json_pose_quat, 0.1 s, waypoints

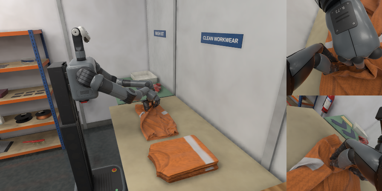R 523 170 39, 0 7 -100, -13 99 7, 0, tips 16 36 125, 24 50 125, 6 52 125, -13 48 121. L 612 199 44, -10 14 -99, -53 83 17, 0, tips 16 -34 125, 24 -50 125, 6 -49 125, -13 -48 121. Base. Camera 181 -1274 791, 20 90 -38, 97 -24 -6
{"right": {"position": [0.523, 0.170, 0.039], "rotation": [0.002, -0.066, 0.997, 0.036], "gripper": 0.000, "thumb": [0.016, 0.036, 0.125], "index": [0.024, 0.050, 0.125], "middle": [0.006, 0.052, 0.125], "ring": [-0.013, 0.048, 0.121]}, "left": {"position": [0.612, 0.199, 0.044], "rotation": [0.027, 0.278, -0.957, -0.082], "gripper": 0.000, "thumb": [0.016, -0.034, 0.125], "index": [0.024, -0.050, 0.125], "middle": [0.006, -0.049, 0.125], "ring": [-0.013, -0.048, 0.121]}, "base": [0.000, 0.000, 0.000]}

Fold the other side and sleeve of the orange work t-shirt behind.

{"right": {"position": [0.524, 0.170, 0.039], "rotation": [0.001, -0.066, 0.997, 0.037], "thumb": [0.018, 0.052, 0.120], "index": [0.023, 0.041, 0.122], "middle": [0.006, 0.048, 0.123], "ring": [-0.012, 0.048, 0.121]}, "left": {"rotation": [0.027, 0.277, -0.957, -0.082], "thumb": [0.018, -0.049, 0.120], "index": [0.023, -0.041, 0.121], "middle": [0.006, -0.045, 0.124], "ring": [-0.012, -0.048, 0.121]}}
